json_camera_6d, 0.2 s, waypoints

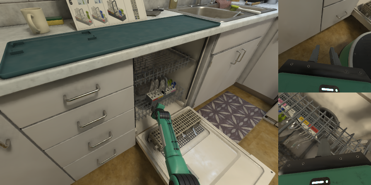R 115 116 986, -14 -15 98, -44 90 8, 0. L -435 545 437, 16 1 99, 98 13 -16, 31. Base. Head -3 41. Camera 1108, 0 -75 -66
{"right": {"position": [0.115, 0.116, 0.986], "rotation": [0.887, 0.420, 0.191, -0.440, 0.895, 0.075], "gripper": 0.000}, "left": {"position": [-0.435, 0.545, 0.437], "rotation": [0.133, -0.991, -0.007, 0.979, 0.133, -0.157], "gripper": 0.031}, "base": [0.000, 0.000, 0.000], "head": [-0.057, 0.719]}

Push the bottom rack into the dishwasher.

{"right": {"position": [0.098, 0.099, 1.006], "rotation": [0.887, 0.420, 0.191, -0.440, 0.895, 0.075], "gripper": 0.000}, "left": {"position": [-0.435, 0.545, 0.436], "rotation": [0.133, -0.991, -0.007, 0.979, 0.133, -0.157], "gripper": 0.031}, "base": [0.000, 0.000, 0.000], "head": [-0.043, 0.714]}
